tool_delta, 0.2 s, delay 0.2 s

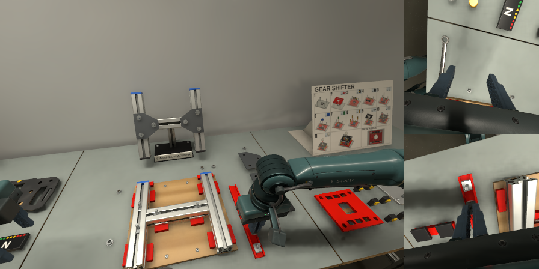R 141 472 231, 0 100 0, -98 0 -19, 6. L -389 389 165, 0 100 0, -18 0 98, 58. Base. Camera 1382, 0 59 81, 100 0 0

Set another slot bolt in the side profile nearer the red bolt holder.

R544556491500500500494 L500500500
